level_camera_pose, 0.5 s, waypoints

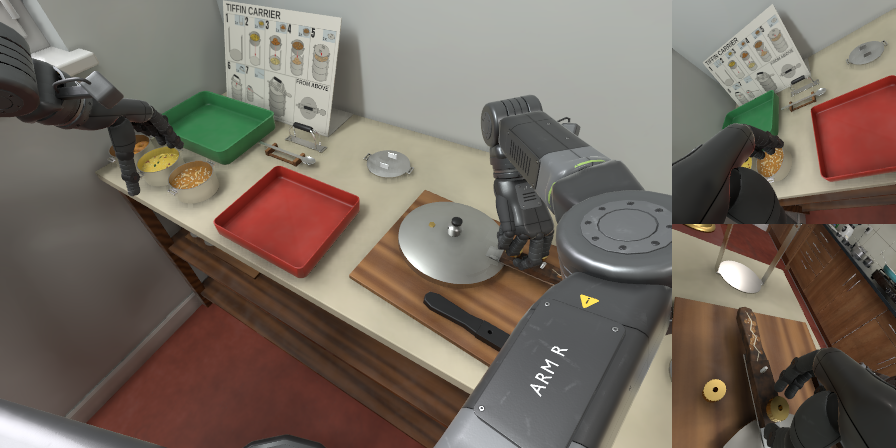R 287 494 365, 0 100 0, 21 0 -98, 35, tips 15 22 124, 24 71 125, 7 72 125, -10 40 66, -22 39 60. L -310 316 429, 0 100 0, -22 0 -97, 96, tips 15 12 123, 21 -106 124, 4 -106 125, -13 -107 122, -28 -104 102. Base. Camera 1368, -5 75 67, 100 7 0
R572624341500600500521500402035t500500500i500500500m500500500r500500500l500500500 L423579357500600500478500403096t500500500i500500500m500500500r500500500l500500500 B500500500

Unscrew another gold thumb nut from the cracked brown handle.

R572624342500600500530500405024t499505500i500497500m499495500 L422579357500600500478500403096
